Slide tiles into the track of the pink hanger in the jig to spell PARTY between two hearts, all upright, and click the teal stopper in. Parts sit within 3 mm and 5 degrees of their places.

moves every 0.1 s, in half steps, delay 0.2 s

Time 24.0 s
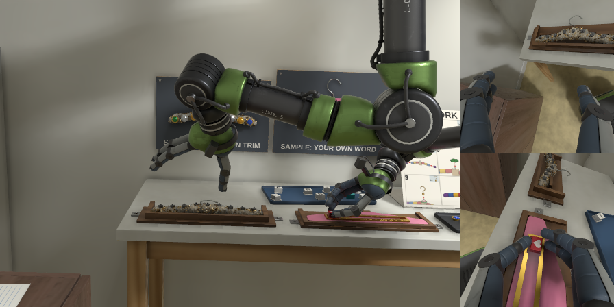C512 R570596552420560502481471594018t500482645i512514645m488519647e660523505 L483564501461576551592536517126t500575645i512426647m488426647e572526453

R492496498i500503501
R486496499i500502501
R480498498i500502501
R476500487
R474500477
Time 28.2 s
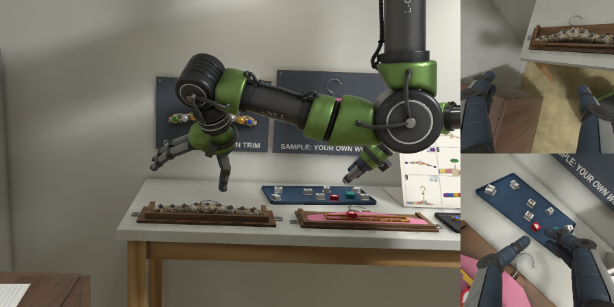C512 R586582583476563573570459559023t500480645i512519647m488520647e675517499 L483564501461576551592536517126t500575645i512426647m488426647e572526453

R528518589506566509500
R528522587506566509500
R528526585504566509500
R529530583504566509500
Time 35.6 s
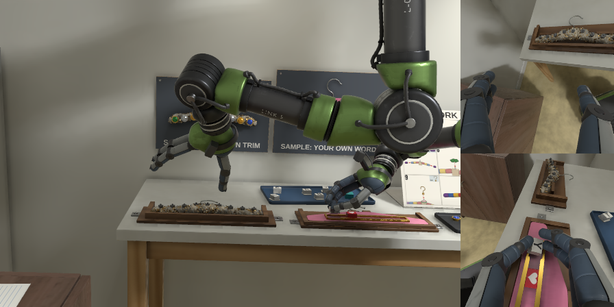C512 R569593552419558490478485596011t500486645i512511646m488515647e655525509 L483564501461576551592536517126t500575645i512426647m488426647e572526453

R500506500500498500500
R500512502
R502514502
R502512502
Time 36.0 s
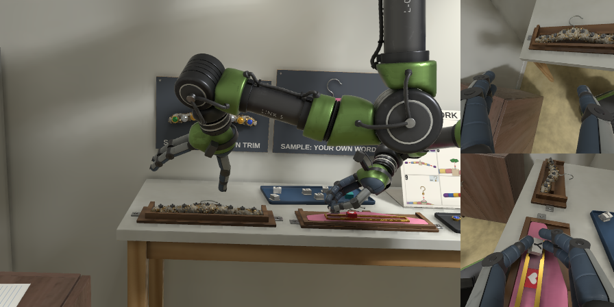C512 R569594552419558490478485596010t500486645i512511646m488515647e655525509 L483564501461576551592536517126t500575645i512426647m488426647e572526453

R502506502
R502504502504500501500
R502502502510500500500
R500502500516500499500
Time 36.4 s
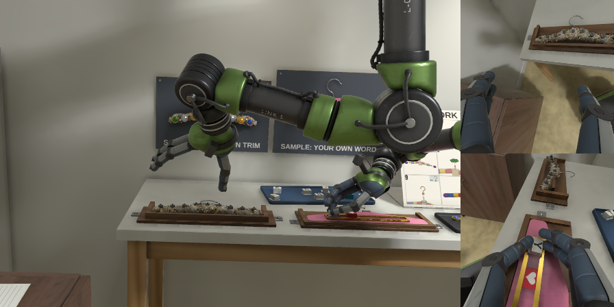C512 R569596552419558490477485596010t500486645i512511646m488515647e654525510 L483564501461576551592536517126t500575645i512426647m488426647e572526453

R501502496520500500500
R501502496520500500500m500498499
R501502496514500501500t500501500m500499500
R500502498508500500500t500499500i500501500m500501500
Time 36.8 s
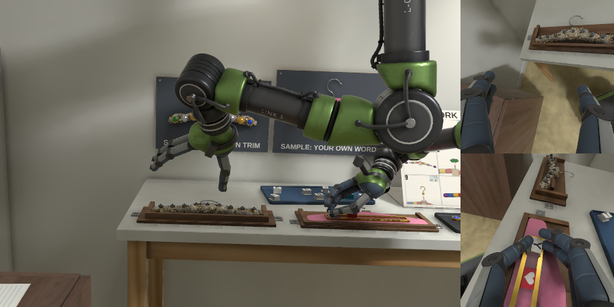C512 R569596553419559494477478595011t500485646i512511646m488514647e656525509 L483564501461576551592536517126t500575645i512426647m488426647e572526453

R502500500t500498500i500503500m500502500
Rt500497500i500504500m500504500
Rt500496500i500505500m500505500
Rt500496500i500505501
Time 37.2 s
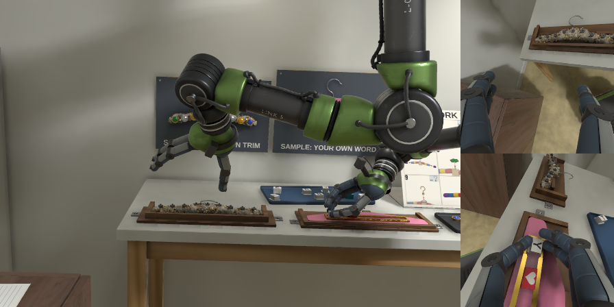C512 R569597552419559498477472593013t500484646i512512646m488515647e658524507 L483564501461576551592536517126t500575645i512426647m488426647e572526453

Ri500504501m500502500
Ri500503501
hold
Ri500502500
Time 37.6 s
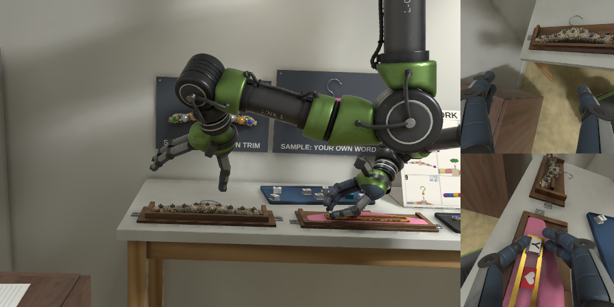C512 R569597552419559498477472593022t500480646i512517646m488520647e658524507 L483564501461576551592536517126t500575645i512426647m488426647e572526453

R496498499
R492496498
R488496498
R486498497
R482500488
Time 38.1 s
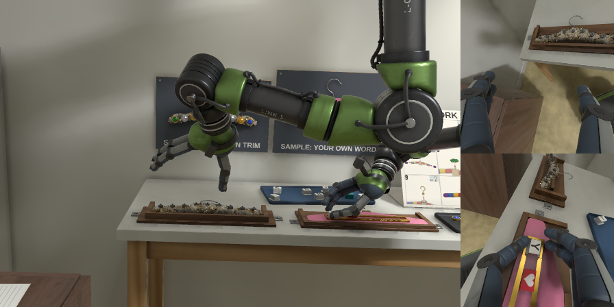C512 R568596552419559498477472593024t500479646i512519646m488520647e658524507 L483564501461576551592536517126t500575645i512426647m488426647e572526453

R478500477
R484498466
R495498464
R507500473
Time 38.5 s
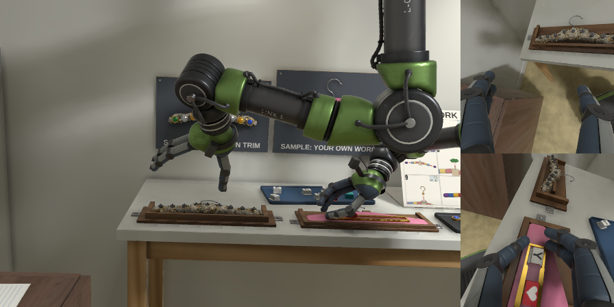C512 R565596550419559498477472593024t500479646i512520646m488520647e659524509 L483564501461576551592536517126t500575645i512426647m488426647e572526453

R513500484
R518498493
R519498498
R515500499
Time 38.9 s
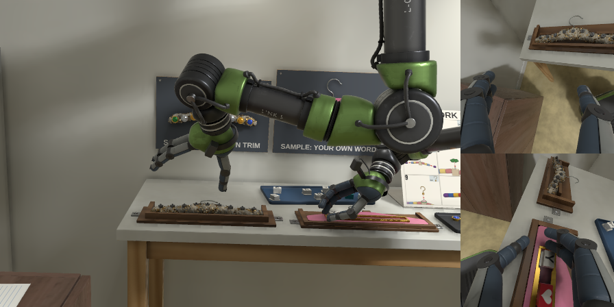C512 R566596546419559498477472593024t500479646i512520646m488520647e662523508 L483564501461576551592536517126t500575645i512426647m488426647e572526453

R508500500
hold
hold
hold
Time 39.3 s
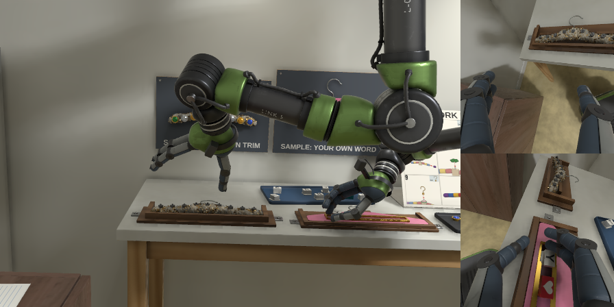C512 R568596546419559498477472593024t500479646i512520646m488520647e662523506 L483564501461576551592536517126t500575645i512426647m488426647e572526453

R514500501
R526500501
R537500499
R537500499
R537500499
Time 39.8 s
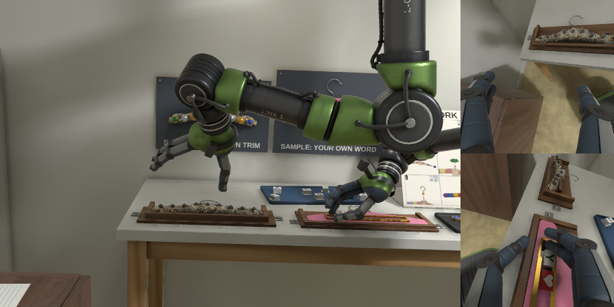C512 R570596546419559498477472593024t500479646i512520646m488520647e662523505 L483564501461576551592536517126t500575645i512426647m488426647e572526453

R531500500
R521500498
R511500498
hold
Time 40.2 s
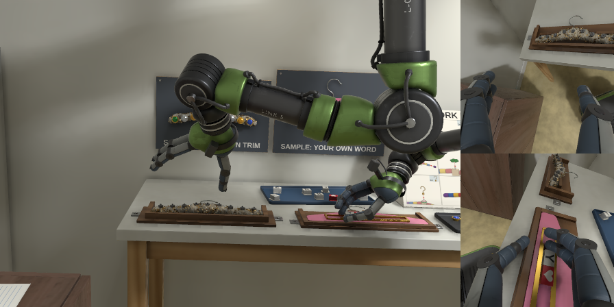C512 R576596546419559498477472593024t500479646i512520646m488520647e662522500 L483564501461576551592536517126t500575645i512426647m488426647e572526453

hold
hold
R500492500t500497499i500503500m500503499
R496484501
R488474510500498500500t500498500
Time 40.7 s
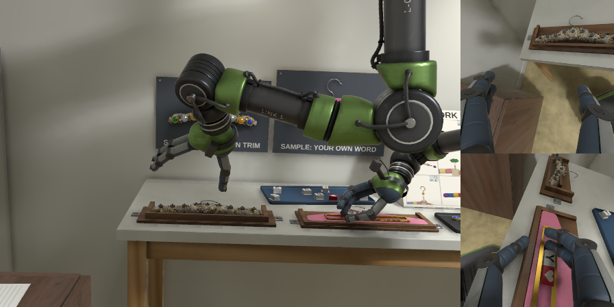C512 R577596546419559498477472593024t500479646i512520646m488520647e662521499 L483564501461576551592536517126t500575645i512426647m488426647e572526453

R477464522500496498500m500501500
R461452545503488493500
R446446567507482487500
R427448594512478482500
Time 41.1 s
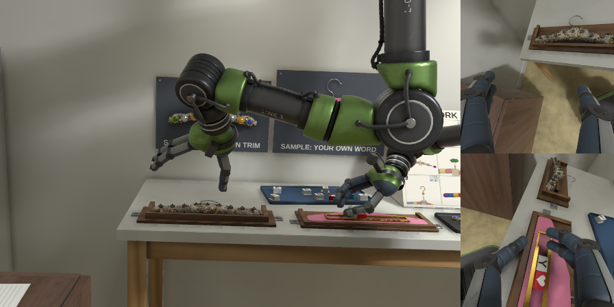C512 R574592548420560497476472593029t500476646i512522647m488522646e662522500 L483564501461576551592536517126t500575645i512426647m488426647e572526453

R413458609513478476500
R404478618514480470500
R401498619512482468500
R402520615511482465500
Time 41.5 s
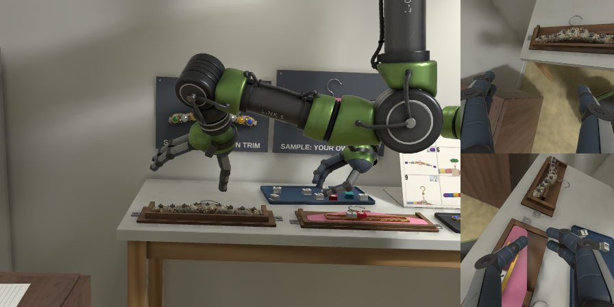C512 R562584564428569491461470587029t500477646i512522647m488522646e652526516 L483564501461576551592536517126t500575645i512426647m488426647e572526453

R407532610507480465500
R420536597505478464500
R435532581503476466500
R455524563501478472500
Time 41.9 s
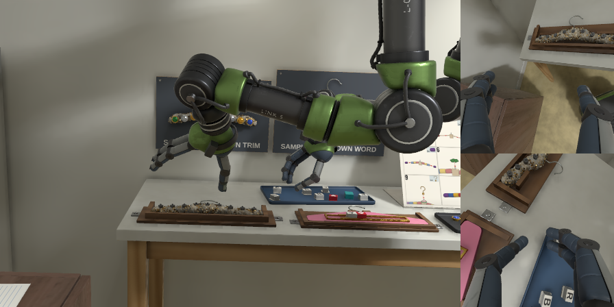C512 R545588584444582488445475580029t500477646i512522647m488522646e629525541 L483564501461576551592536517126t500575645i512426647m488426647e572526453

R471514543500482478500
R485508526499488484500
R493502515498494489500
hold
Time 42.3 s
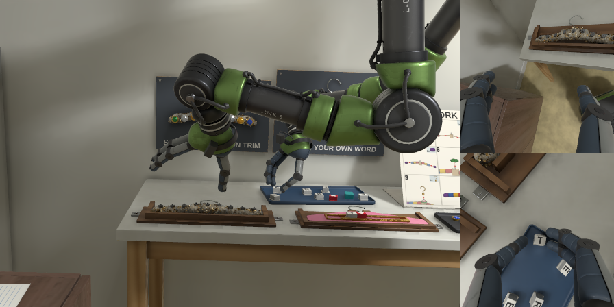C512 R537593594460590482433485572029t500477646i512522647m488522646e609514559 L483565501461576551592536517126t500575645i512426647m488426647e573526453

hold
hold
hold
R498512500500498500500
R498524500
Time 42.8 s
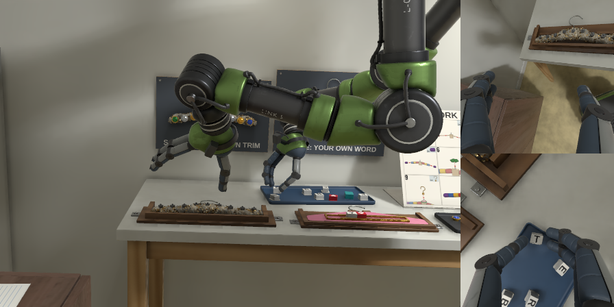C512 R537593596464591481431488571029t500477646i512522647m488522646e604509564 L483564501461576551592536517126t500575645i512426647m488426647e573526453

R498530498
R500530498
R500522498
R502516498
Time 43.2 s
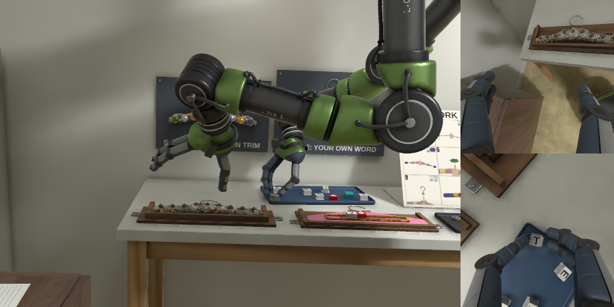C512 R536597596464591480430488571029t500477646i512522647m488522646e601507566 L483565501461576551592536517126t500575645i512426647m488426647e573526453

hold
hold
hold
Rt500505500i500496500m500497500
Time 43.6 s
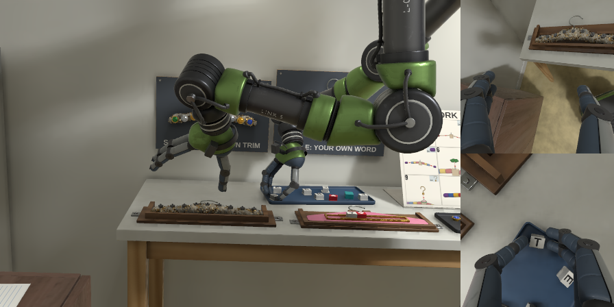C512 R536600596464591480430488571029t500477646i512522647m488522646e599504568 L483564501461576551592536517126t500575645i512426647m488426647e573526453

Ri500495500m500496500
Rt500505500m500496500
Rt500503500i500496500m500496500
Rt500503499m500498500
Rt500506498i500496499m500496499
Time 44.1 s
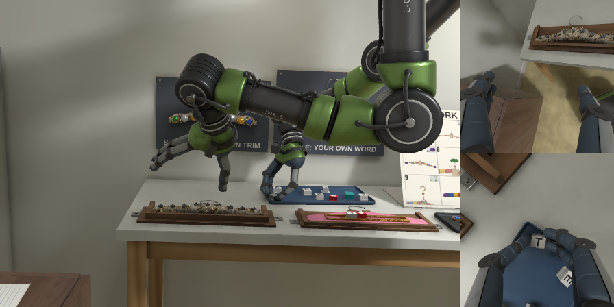C512 R536600596464591480430488571021t500481646i512518647m488519646e599504568 L483564501461576551592536517126t500575645i512426647m488426647e573526453

Rt500507497
Ri500496499m500494498
hold
Rt500504499m500493498
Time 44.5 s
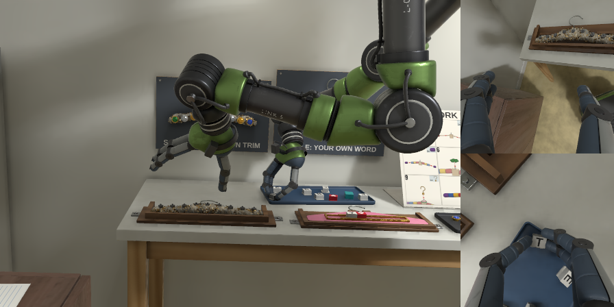C512 R536600596464591480430488571016t500484645i512515646m488519647e599504568 L483564501461576551592536517126t500575645i512426647m488426647e573526453

hold
hold
R502488498
R502480498
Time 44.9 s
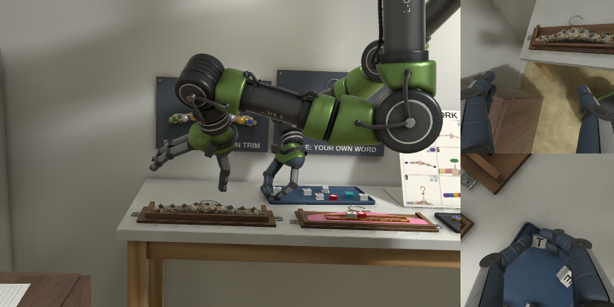C512 R536600596464591480430488571015t500484645i512512645m488519647e599504568 L483564501461576551592536517126t500575645i512426647m488426647e573526453

R503470494500506498500
R506466489500514498500
R512464480501530496500
R518466473501544496500
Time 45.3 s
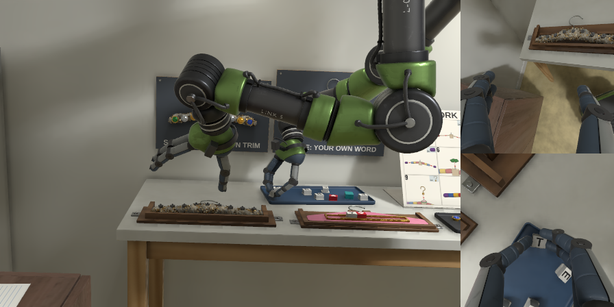C512 R536597596464592481431488572015t500484645i512512645m488519647e601507566 L483564501461576551592536517126t500575645i512426647m488426647e573526453

R526468462503558494500
R531468455503566493500t500504499m500492497
R534468450504572491500
R537466446504576491500
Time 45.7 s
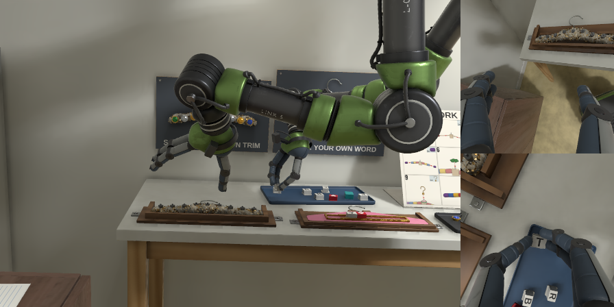C512 R539591591464593492453489587015t500484645i512512645m488519647e611516556 L483564501461576551592536517126t500575645i512426647m488426647e573526453

R540470443502578488500
R542472441500580488500
R544480439498580489500
R545488435498582489500
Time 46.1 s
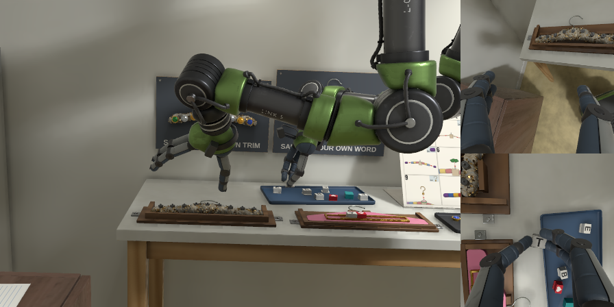C512 R545586583471595510495488599015t500484645i512512645m488519646e626524541 L483564501461576551592536517126t500575645i512426647m488426647e573526453

R548500434496582489500
R548510434496584491500
R549520434497584493500
R552526433499584496500
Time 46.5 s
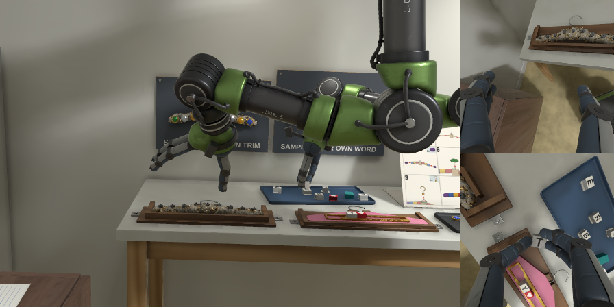C512 R553585572485597520541488590015t500484645i512512645m488519646e639527529 L483564501461576551592536517126t500575645i512426647m488426647e572526453

R551530435498580498500
R551532437500576500500
R545530446500564502500
R537524454497552504500
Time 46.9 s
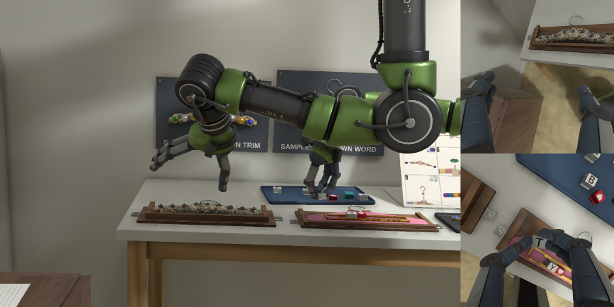C512 R562589561499597523578487561015t500484645i512512645m488519646e652526521 L483564501461576551592536517126t500575645i512426647m488426647e572526453

R527516468497538504500
R518510479497524504500
R511506488498512502500
hold
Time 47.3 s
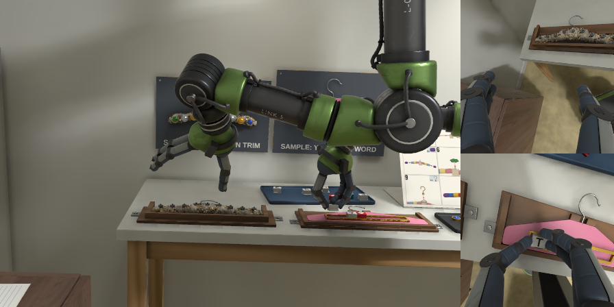C512 R568593554504598522593488535015t500484645i512512645m488519646e662525519 L483564501461576551592536517126t500575645i512426647m488426647e572526453

R502500498500502500500
hold
hold
hold
R498506500500498500500
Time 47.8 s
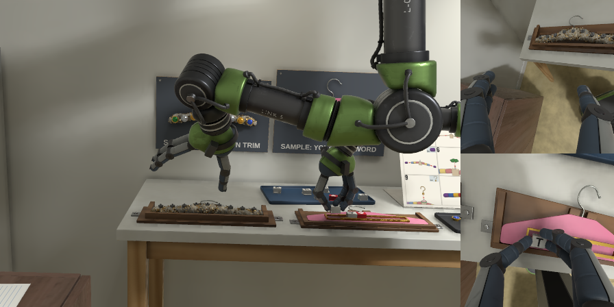C512 R569594553505598521594489531015t500484645i512512645m488519646e664525519 L483564501461576551592536517126t500575645i512426647m488426647e572526453

R496512499500494500500
R496514499501496504500
R500512500500498508500
R504506501500500510500
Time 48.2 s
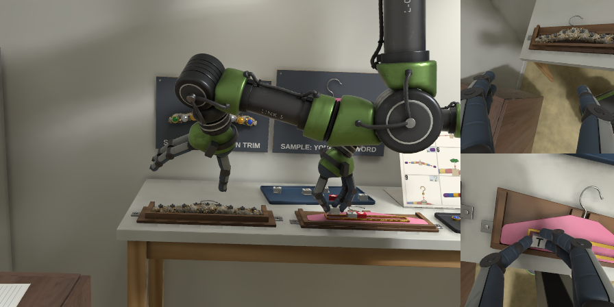C512 R568595553504598521594489533015t500484645i512512645m488519646e663525519 L483564501461576551592536517126t500575645i512426647m488426647e572526453

R506502503502500511500
R504500501508500512500
R504500499516500511500
R505502495520500512500
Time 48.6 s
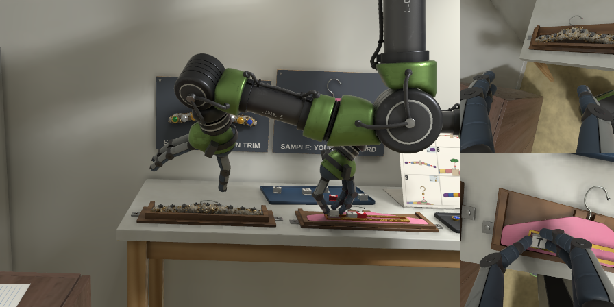C512 R568596553499598522594494533015t500484645i512512645m488519646e665524518 L483564501461576551592536517126t500575645i512426647m488426647e572526453

R505500495520502512500t500503499m500494498
R505500495t500501500m500498500
R503500496507500505500t500499500i500501500m500501500
R500500498t500498500i500503500m500502500
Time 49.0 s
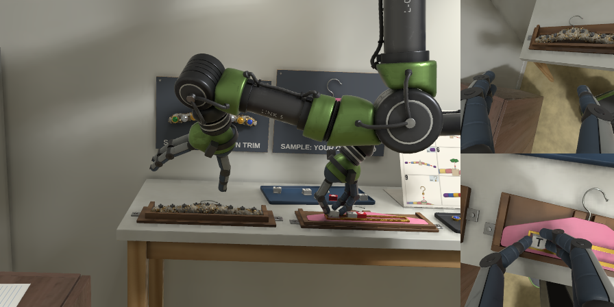C512 R569596553492594532595497532015t500484645i512512645m488519646e670523518 L483564501461576551592536517126t500575645i512426647m488426647e572526453

Rt500497500i500504500m500503500
Rt500496500i500505500m500504500
Rt500496500i500506500
Rm500501500
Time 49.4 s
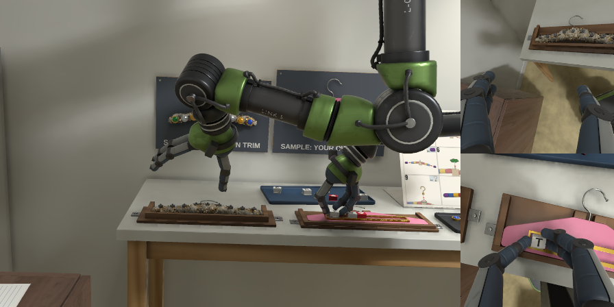C512 R569596553491594534595498532020t500481645i512515645m488521646e672522519 L483564501461576551592536517126t500575645i512426647m488426647e572526453

Rt500498500i500504501
Rm500499500
R502498500500500498500t500499500i500502501
R500496500500500490500
R498492502500500482500
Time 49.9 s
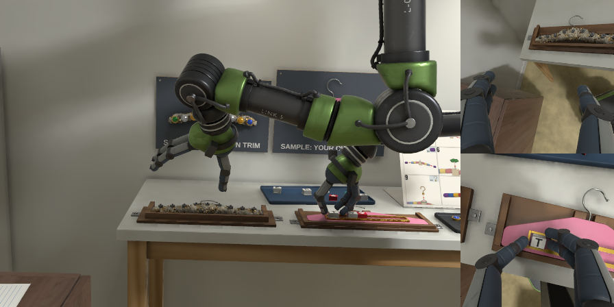C512 R569596553491594534595498532028t500477645i512521646m488523646e672522519 L483564501461576551592536517126t500575645i512426647m488426647e572526453

R496490501501502474500i500501500
R496488501501502472500
R500490502502500470500
R504492501499500471500
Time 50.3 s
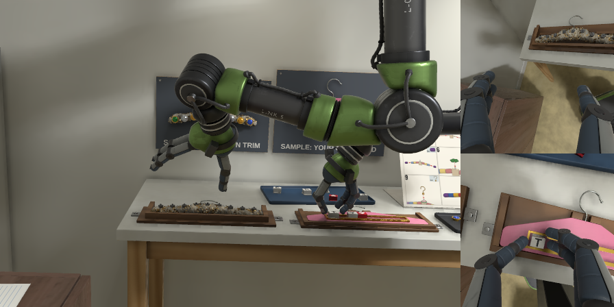C512 R569596553499594534594489532029t500477645i512522646m488523646e668524520 L483564501461576551592536517126t500575645i512426647m488426647e572526453

R506494501499500471500
R508494502499500471500
R512496500500500480500
R518498500
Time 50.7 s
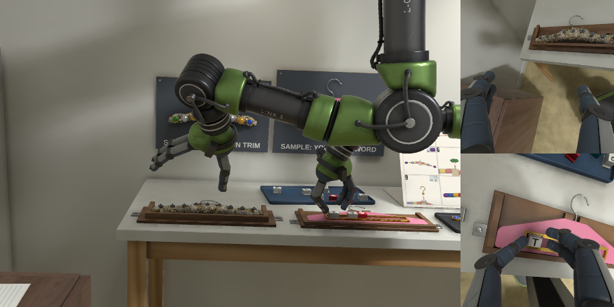C512 R569594553515593534591473532029t500477645i512522646m488523646e660525522 L483564501461576551592536517126t500575645i512426647m488426647e572526453

hold
hold
hold
hold
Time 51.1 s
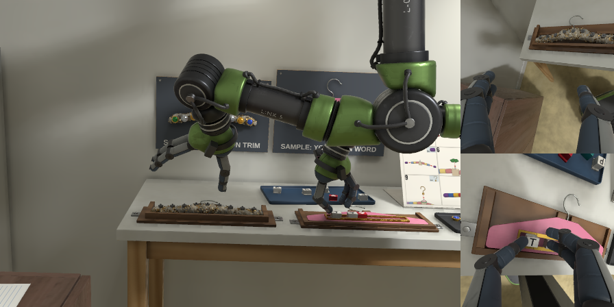C512 R571594554524591534588465532029t500477645i512522646m488523646e658526523 L483565501461576551592536517126t500575645i512426647m488426647e572526453

R502500498
hold
hold
hold
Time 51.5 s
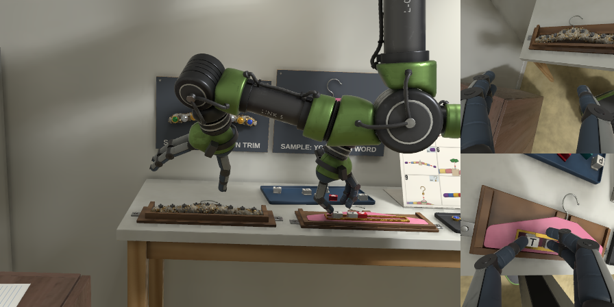C512 R572594553524591534588465532029t500477645i512522646m488523646e658526523 L483564501461576551592536517126t500575645i512426647m488426647e572526453

R514502501
R526504501
R536504501
R537502499
R537500499
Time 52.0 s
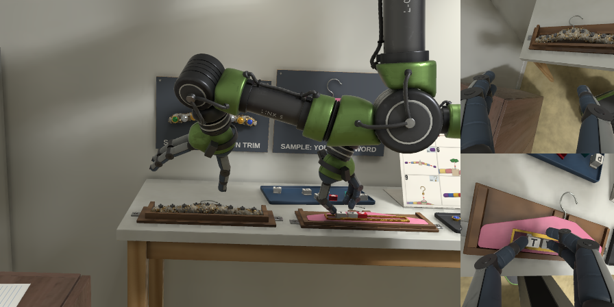C512 R574594554524591534588465532029t500477645i512522646m488523646e660526522 L483565501461576551592536517126t500575645i512426647m488426647e572526453

R531500498
R523500498
hold
hold
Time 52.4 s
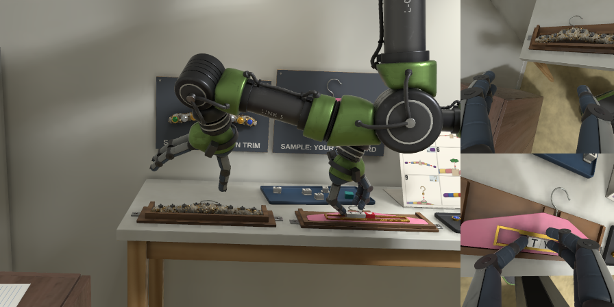C512 R580595554524591534588465532029t500477645i512522646m488523646e665524521 L483564501461576551592536517126t500575645i512426647m488426647e572526453

hold
hold
R500496500
R498490502
R490478510502502498500
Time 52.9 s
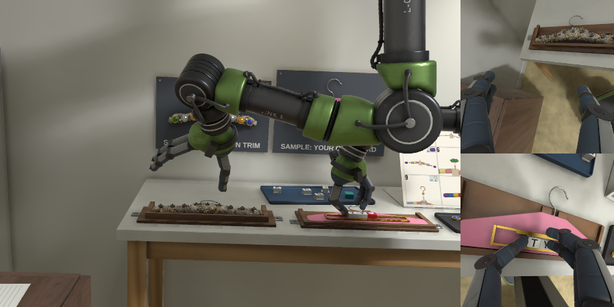C512 R581595554524591534588465532029t500477645i512522646m488523646e666524520 L483564501461576551592536517126t500575645i512426647m488426647e572526453

R483468523505502497500
R472458550511498496500
R463450576517492495500
R457452608525486497500
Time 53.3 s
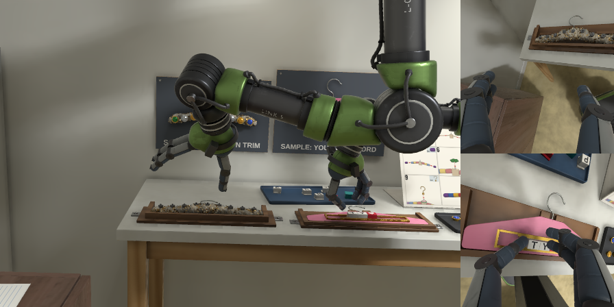C512 R579591556525590535588464531029t500477645i512522646m488523646e664524521 L483564501461576551592536517126t500575645i512426647m488426647e572526453

R456462630528482501500
R458484645524482513500
R463504650520484522500
R467526650516486534500
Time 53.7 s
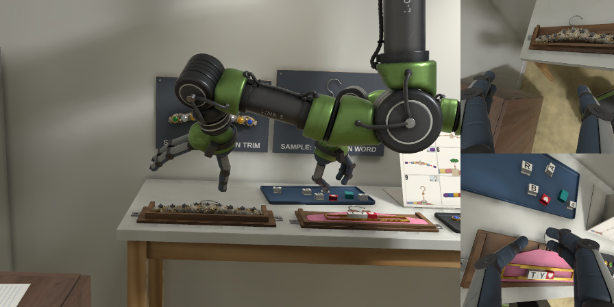C512 R571584575522584549585459532029t500477645i512522646m488523646e655526521 L483564501461576551592536517126t500575645i512426647m488426647e572526453

R468540645513488537500
R473544627511488537500
R478540604510490531500
R486528573510492522500
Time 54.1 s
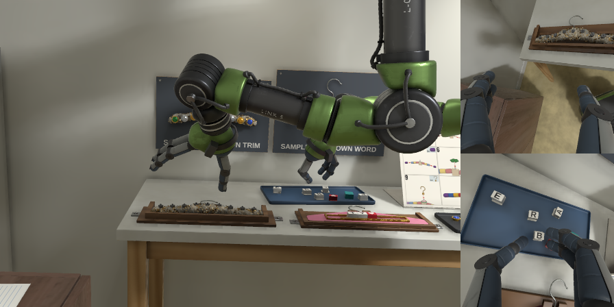C512 R564588601503582557589472537029t500477645i512522646m488523646e648527523 L483564501461576551592536517126t500575645i512426647m488426647e572526453

R491518545508496514500
R498508522
hold
hold
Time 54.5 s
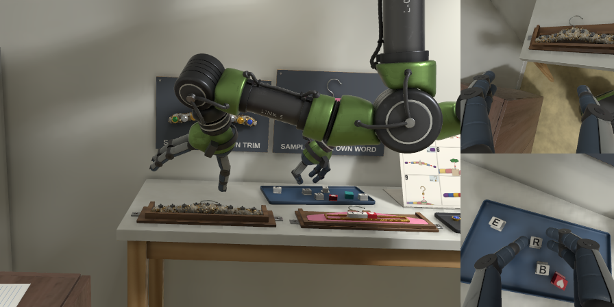C512 R561593613490579561590481539029t500477645i512522646m488523646e643527527 L483564501461576551592536517126t500575645i512426647m488426647e572526453

hold
R500510498500498500500
R502522498500496500500
R502530498
R502532498
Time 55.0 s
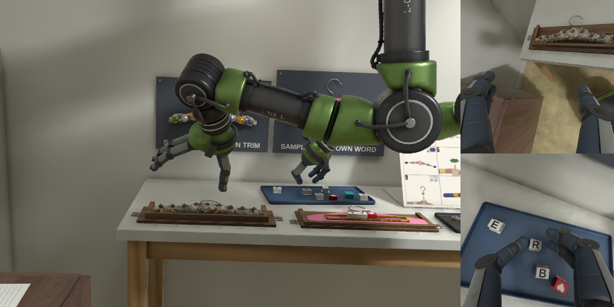C512 R561593614490579561590481540029t500477645i512522646m488523646e642527527 L483564501461576551592536517126t500575645i512426647m488426647e572526453

R502524498
R502516498
R502508498
hold
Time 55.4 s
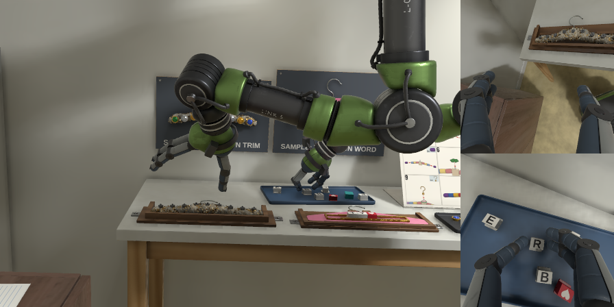C512 R561599614489579561589481541029t500477645i512522646m488523646e641527528 L483564501461576551592536517126t500575645i512426647m488426647e572526453

hold
Rt500504500i500496500m500496500
Ri500495500m500495500
Rt500505500
